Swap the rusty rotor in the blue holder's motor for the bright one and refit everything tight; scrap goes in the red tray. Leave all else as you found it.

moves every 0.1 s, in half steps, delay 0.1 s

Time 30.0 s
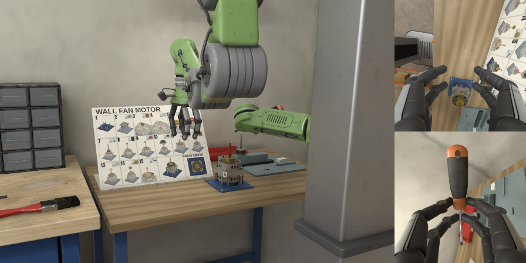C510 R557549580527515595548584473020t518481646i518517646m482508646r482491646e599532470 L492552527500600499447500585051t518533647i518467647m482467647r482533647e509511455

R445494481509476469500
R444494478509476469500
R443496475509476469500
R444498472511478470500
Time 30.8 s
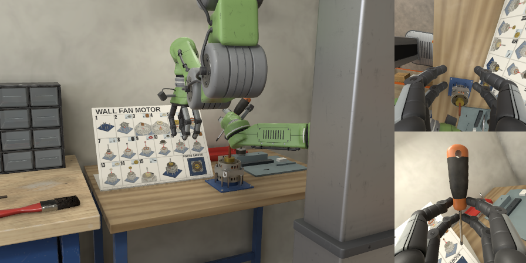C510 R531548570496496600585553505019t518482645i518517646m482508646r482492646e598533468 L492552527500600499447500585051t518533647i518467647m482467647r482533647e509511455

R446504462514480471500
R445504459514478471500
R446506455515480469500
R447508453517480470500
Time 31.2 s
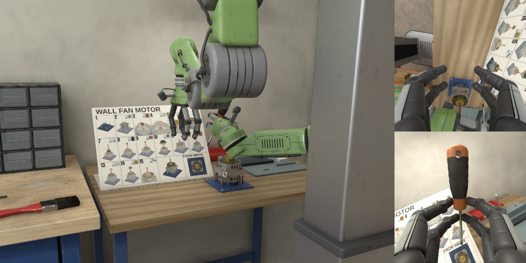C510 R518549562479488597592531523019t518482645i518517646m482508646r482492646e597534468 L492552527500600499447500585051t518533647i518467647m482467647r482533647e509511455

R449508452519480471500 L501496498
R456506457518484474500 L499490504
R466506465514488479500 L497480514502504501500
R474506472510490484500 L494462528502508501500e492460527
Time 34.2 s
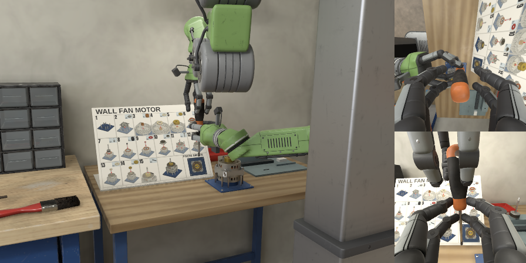C510 R505551546458499591591501542019t518482645i518517646m482508646r482492646e602531465 L504534546500600500458500591051t518534647i518467647m482467647r482533647e512493473

hold
hold
hold
R501498498
hold
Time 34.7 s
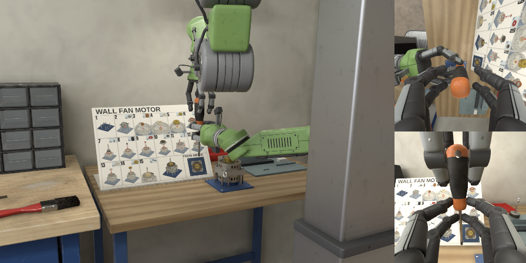C510 R505551546458499591591501542019t518482645i518517646m482508646r482492646e602531465 L504534547500600500458500591051t518534647i518467647m482467647r482533647e512494473

L499498497
hold
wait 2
Lt500495500i500506500m500506500r500494500
hold
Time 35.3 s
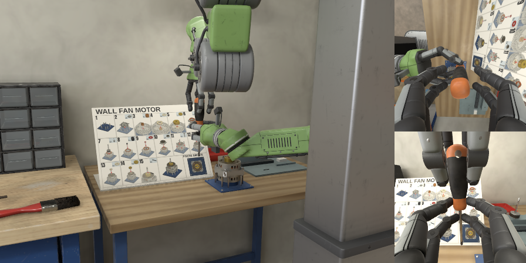C510 R505551546458499591591501542019t518482645i518517646m482508646r482492646e602531465 L504534547500600500458500591049t518533647i518468647m482468647r482532647e512493473

Lt500495500i500506500m500506500r500494500
Lt500495500i500506500m500506500r500494500
Lt500495500i500506500m500506500r500494500
Lt500495500i500506500m500506500r500494500
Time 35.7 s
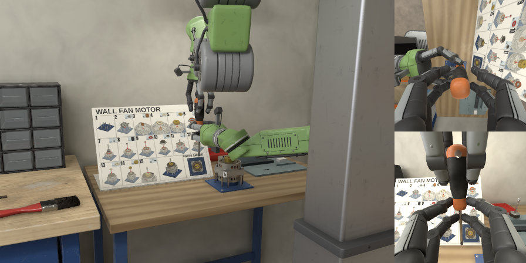C510 R505551546458499591591501542019t518482645i518517646m482508646r482492646e602531465 L504534547500600500458500591034t518525647i518475647m482475647r482525647e512493473

Lt500495500i500506500m500506500r500494500
Lt500495500i500506500m500506500r500494500
Lt500495500i500506500m500506500r500494500
Lt500495500i500506500m500506500r500494500
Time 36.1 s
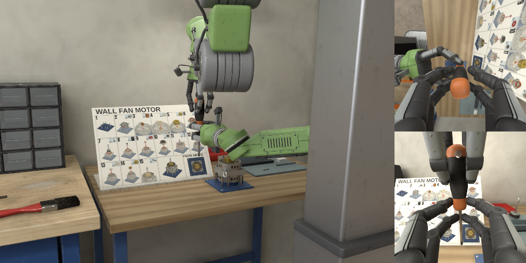C510 R505551546458499591591501542019t518482645i518517646m482508646r482492646e602531465 L504534547500600500458500591021t518519647i518482647m482482647r482518647e512493473

Lt500495500i500506500m500506500r500494500
Lt500495500i500506500m500506500r500494500
Lt500497500i500501499m500501499r500499499
Lt500495498i500509496m500509496r500491496
Lt500490495i500517492m500516492r500484492
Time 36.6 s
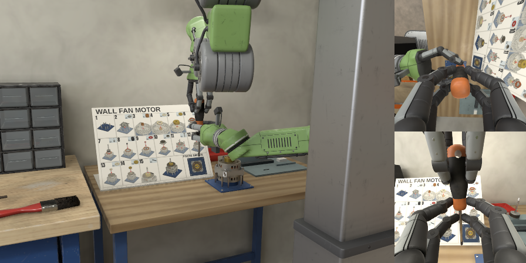C510 R505551546458499591591501542019t518482646i518517646m482508646r482492646e602531465 L504534547500600500458500591013t519515647i518486647m482486647r482514647e512493473

Lt500487493i500522490m500521490r500479490
Lt500488494i500520491
Lr500480491
Lt499490496m500518492
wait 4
L501496498
R501498498500500500500
hold
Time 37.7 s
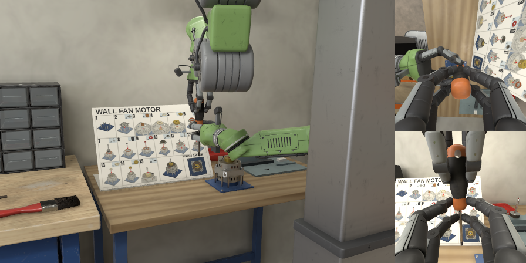C510 R505551546458499591591501542019t518482646i518517646m482508646r482492646e601531465 L504534547500600500458500591008t519512645i518488646m482489646r482513646e512494473

L501496496
R501500496
Rt500512496i500484494m500487495r500514494
Rt500504498i500494498m500496498r500505498
Rt500499500i500501500m500501500r500499500
Rt500499500i500501500m500501500r500499500
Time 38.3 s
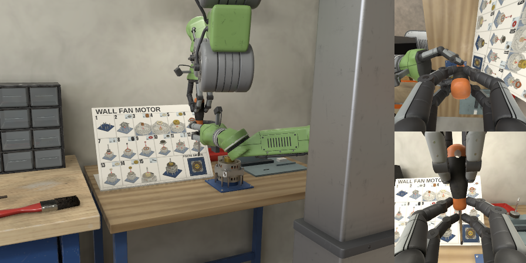C510 R505551546458499591591501542022t519480646i518518646m482509646r482490647e602531465 L504534546500600500458500591008t519512646i518489646m482489646r482513646e512494473

Rt500499500i500502500m500502500r500499500
Rt500498500i500502500m500502500r500498500
Rt500494500i500505500m500507500r500493500
Rt500488500i500511500m500518500r500482500
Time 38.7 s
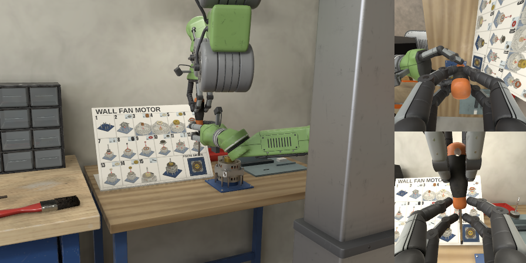C510 R505551546458499591591501542028t519477646i518521646m482512647r482487647e602531465 L504534546500600500458500591008t519512646i518489646m482489646r482513646e512493473

Rt500488500i500512500m500519500r500481500
Rt500493501i500508501m500515500
Rt500499501
Rt500502500i500501500
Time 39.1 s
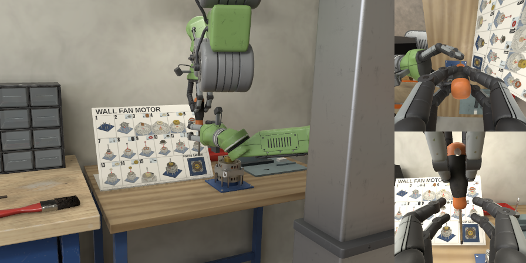C510 R505551546458499591591501542050t519466647i518532647m482531647r482469647e602531465 L504534546500600500458500591008t519512646i518489646m482489646r482513646e512493473

L501498498
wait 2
R507498487
R513500475
R524500451
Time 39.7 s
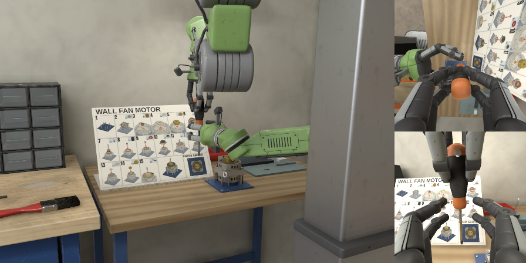C510 R506551544458499591591501542048t519468646i518532647m482532647r482469647e603531464 L504534547500600500458500591008t519512646i518489646m482489646r482513646e512493473

R532498433500502500500
R544502435494506504500
R554502456490514509500
R553504495485520514500
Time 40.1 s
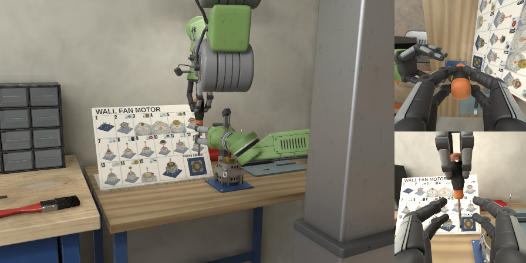C510 R514552532461501592592504539048t519468646i518532647m482532647r482468647e612530463 L504534546500600500458500591008t519512646i518489646m482489646r482513646e512493473

R547506534481526517500
R546508550481530519500
R546508550481530519500
R548508545481528519500
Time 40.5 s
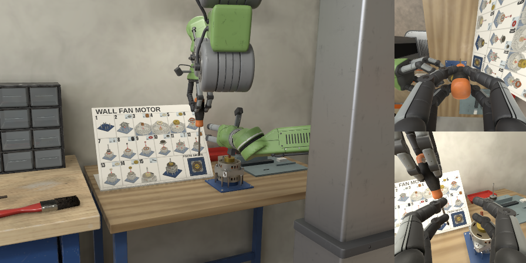C510 R525554539478510597596520520048t519468646i518532647m482532647r482468647e611529462 L504534547500600500458500591008t519512646i518489646m482489646r482513646e512493473

R549508541481528519500
R550510537480530520500
R550510537482530521500
R549510535483530519500
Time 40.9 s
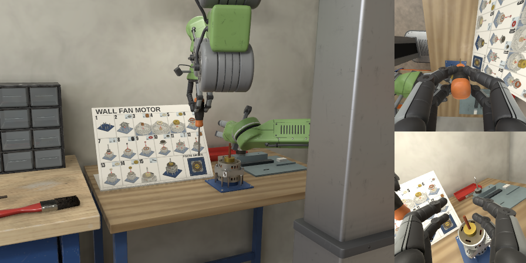C510 R536556548496522597593535496048t519468646i518532647m482532647r482468647e609529462 L504534546500600500458500591008t519512646i518489646m482489646r482513646e512493473

R549510530483530519500
R548510528484532520500
R548510526484532520500
R550510522484530520500
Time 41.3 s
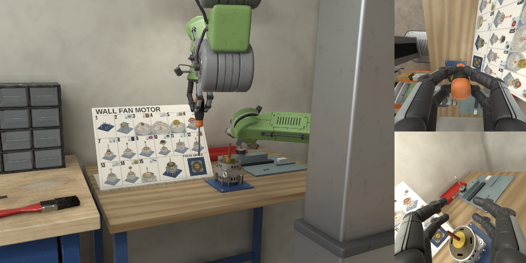C510 R546559555513535593583547470048t519468646i518532647m482532647r482468647e607528463 L504534547500600500458500591008t519512646i518489646m482489646r482513646e512493473

R548510519484530520500
R547508517486532521500
R547508517487532519500
R546510514487530519500
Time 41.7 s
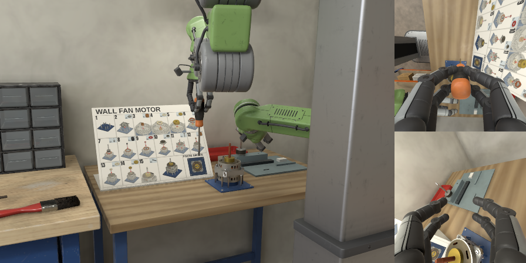C510 R557562560527548584566554448048t519468646i518532647m482532647r482468647e604527465 L504534547500600500458500591008t519512646i518489646m482489646r482513646e512493473

R545508512486530521500
R543506509488532521500
R542506508489532519500
R542506507489532519500
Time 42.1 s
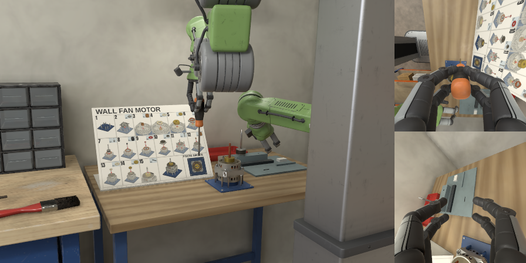C510 R567565562537560571544556430048t519468646i518532647m482532647r482468647e602526467 L504534547500600500458500591008t519512646i518489646m482489646r482513646e512493473

R540504506488532521500
R538504505488532521500
R538504505489532519500 Lt499490496i501519491m501517492r501480491
R537500505489532519500
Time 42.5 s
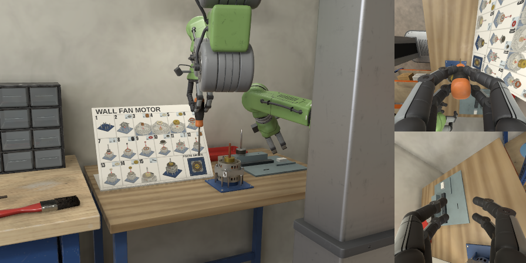C510 R576566564541572556517555418048t519468646i518532647m482532647r482468647e601524471 L504534547500600500458500591008t519512646i518489646m482489646r482513646e512493473

R535498502489532519500 Li501519491m501517492r501480491
R535498502489532519500 Li501519491m501517492r501480490
R535498502491532520500 Li501519491m501517492r501479490
R533494503491532520500 L503490499500504500500i501519491m501517492r501480490
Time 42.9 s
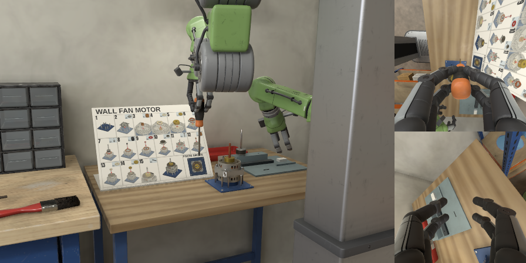C510 R583567564541582540489548413048t519468646i518532647m482532647r482468647e600522475 L504534547500600500458500591008t519513646i518489646m482489646r482513646e512493473

R531494503491530518500 L503484499500506500500i501519491m501517492r501480491
R519494500496520511500 L503486499i501519491m501517492r501480491
Li501519491m501517492r501480491
R501498498500500500500 Li501519491m501517492r501480491
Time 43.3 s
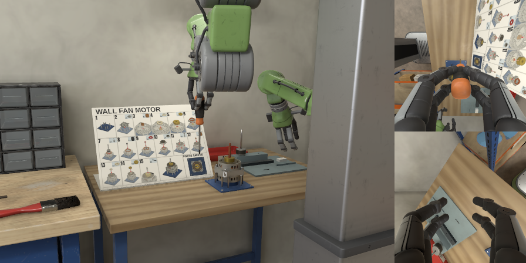C510 R589566565538588529468542415048t519468646i518532647m482532647r482468647e599520478 L505532547500600500460500592008t519513646i518489646m482489646r482512646e512492473

L499498496i501519491m501517492r501480491
Li501519491m501517492r501480491
Li501519491m501517492r501480491
Li501519491m501517492r501480491
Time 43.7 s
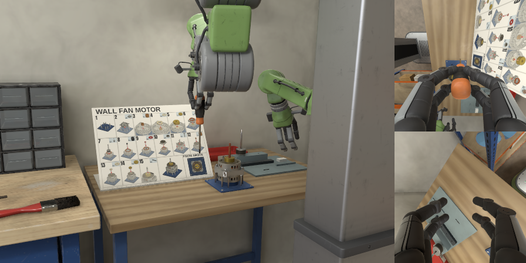C510 R589566565538588529469542415048t519468646i518532647m482532647r482468647e599520478 L505532547500600500460500592008t519513646i518489646m482489646r482512646e512492473

Li501519491m501517492r501480491
Li501519491m501517492r501480491
Li501519491m501517492r501480491
Li501519491m501517492r501480491
Li501519491m501517492r501480491
Li501519491m501517492r501480491
R507496498498508506500 L503500499500506500500i501519491m501517492r501480491
R521492501495520513500 L508500501500518500500i501519491m501517492r501480490
R532488505493528519500 L516498503500530500500i501519491m501517492r501480490
R536486506491532520500 L519496507500536500500i501519491m501517492r501480491
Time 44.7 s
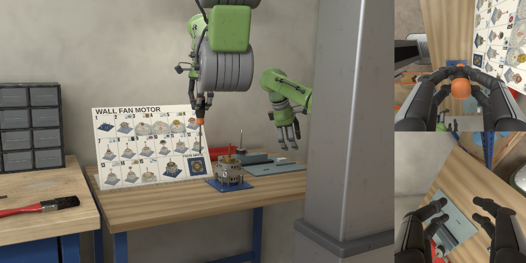C510 R591566565535591523458537417048t519468646i518532647m482532647r482468647e600518480 L506532547500600500469500595008t519513646i518489646m482489646r482512646e513491474

R536482506491534520500 L521498507500538500500i501519491m501517492r501480491
R536480506493532521500 L519498507502538501500i501519491m501517492r501480491
R538478505495532521500 L519498507502540501500i501519491m501517492r501480491
R538474507495532521500 L519498507500540500500i501519491m501517492r501480491
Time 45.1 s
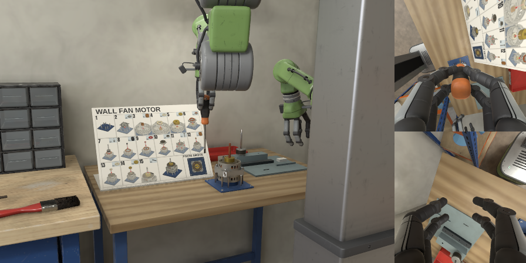C510 R599562567524596510435524428048t519468646i518532647m482532647r482468647e602514486 L510532550500600500497500600008t519513646i518489646m482489646r482512646e515489475

R542470508495532521500 L519498507500540500500i501519491m501517493r501480491
R545470510495532521500 L519496507501538498500i501519490m501517492r501480490
R545468510495530520500 L519498507501538498500i501519490m501517492r501480490
R543470509496528518500 L519498507502538501500i501519491m501517492r501480491
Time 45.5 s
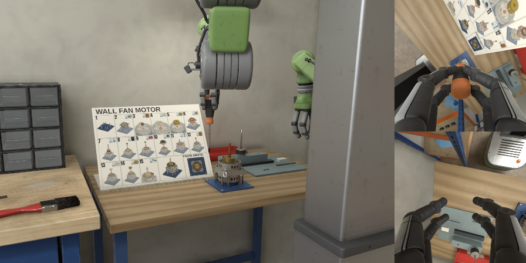C510 R608557569510600502417509446048t519468646i518532647m482532647r482468647e606507492 L514532552500600500526500597008t519513646i518489646m482489646r482512646e516487477

R536474506499522515500 L519498507502540501500t499490496i501519491m501517492r501479490
R525482502499514510500 L519498507500540500500i501519491m501517492r501479490
R513488500501508504500 L517498506500540500500i501518491m502517492r501479490
L517498506501538498500i501518491m502517492r501479490e506498513
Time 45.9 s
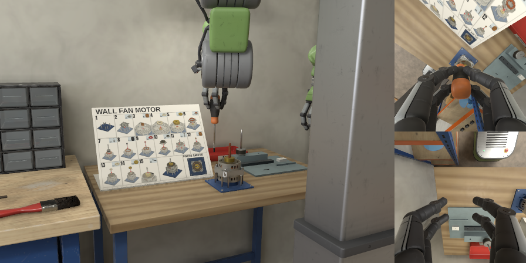C510 R614552571500600500409500458048t519468646i518532647m482532647r482468647e609504495 L519532554500600500553500585008t519513646i518489646m482489646r482512646e518485478

R499498497500500500500 L517496506501538498500i502518491m502517492r501479490e506500513
L517498506500538500500i502518491m502517492r502479490
L519498507502540501500i502518491m502517492r502479490
Re499498502 L519498507503540499500i502518491m502517492r502479490e509502512
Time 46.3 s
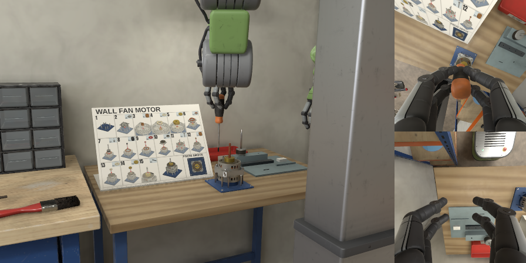C510 R615552571500600500409500459048t519468646i518532647m482532647r482468647e609504495 L523532556500600500575500566008t519513646i518489646m482489646r482512646e520484480

L519498507501538498500i502518491m502517492r502479490e509500512
L519498507500538500500i502518491m502517492r502479490e508494513
L519498507500540500500i502518491m502517492r502479490e511494512
Re499500504 L517498506500540500500i502518491m502517492r502479490e510502514
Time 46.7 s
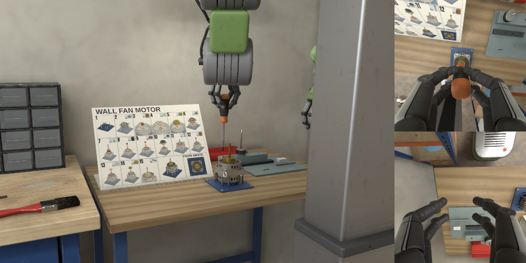C510 R615552571500600500409500459048t519468646i518532647m482532647r482468647e609504495 L527532558500600500591500541008t519513646i518489646m482489646r482512646e522484483

L517498506500538500500i502518491m502517492r502479490
L519496507503538499500i502518491m502517492r502479490
L519496507503540499500i502518491m502517492r502479490
L520498505500540500500i502518491m502517492r502479490
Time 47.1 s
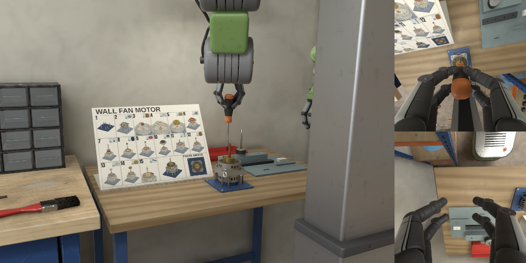C510 R615552571500600500409500459048t519468646i518532647m482532647r482468647e609503495 L531532561500600500599500513008t519513646i518489646m482489646r482512646e524483485

L518500504500538500500i502518491m502517492r502479490
L517502506500536500500i502518491m502517492r502479490
L513516505501530498500i502518491m502517492r502479490
L506538500503516499500i502518491m502517492r502479490
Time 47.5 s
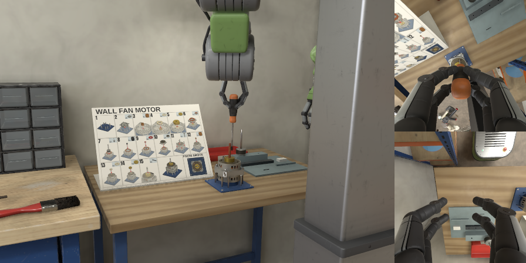C510 R615552571500600500409500459048t519468646i518532647m482532647r482468647e609503495 L535533563500600500599500485008t519513646i518489646m482489646r482512646e526481487

L501546496i502518491m502517492r502479490
L499534496500500500500i502518491m502517492r502479490
L499516497500500500500i502518491m502517492r502479490
Li502518491m502517492r502479490
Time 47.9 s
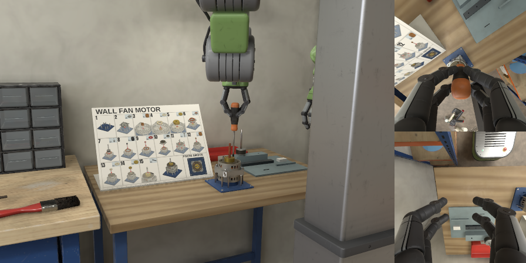C510 R615552571500600500409500459048t519468646i518532647m482532647r482468647e609503495 L536541563500600500598500480008t519513646i518489646m482489646r482512646e526486486

Li502518491m502517492r502479490
Li502518491m502517492r502479490
Li502518491m502517492r502479490
Li502518491m502517492r502479490
L498498495i502518491m502517492r502479490
R498498495 Li502518491m502517492r502479490
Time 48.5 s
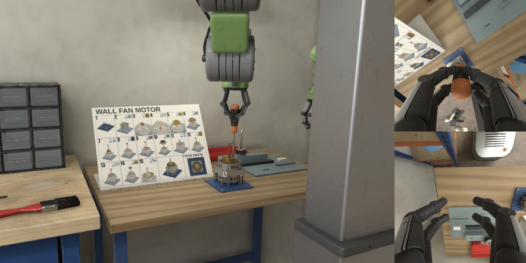C510 R615552571500600500409500459048t519468646i518532647m482532647r482468647e609503495 L536542563500600500598500480008t519513646i518489646m482489646r482512646e526486486

L498498495i502518491m502517492r502479490
Li502518491m502517492r502479490
Li502518491m502517492r502479490
R497498497 Li502518491m502517492r502479490
Li502518491m502517492r502479490
